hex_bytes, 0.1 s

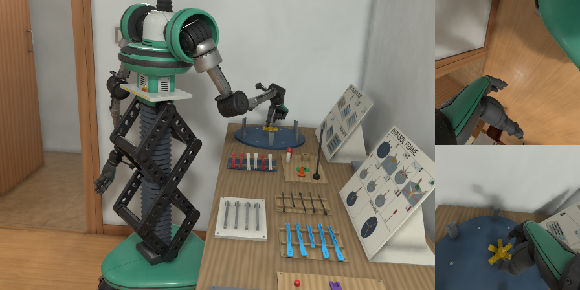R 282 584 2040, -22 96 18, 58 -2 82, 30, tips 15 16 124, 15 78 125, 6 43 74, -10 40 65, -22 40 58. L -556 938 1981, -60 51 -62, 1 -76 -65, 96, tips 15 12 123, 21 -106 124, 4 -106 125, -13 -107 122, -28 -104 102. Base. Camera 1426, 1 33 94, 100 -4 0

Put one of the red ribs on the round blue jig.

7FF8017EA800800800B1A800800800800800800800800800800800800800800800800800800800800800000800800800800800800800800800800800800800800800800800800
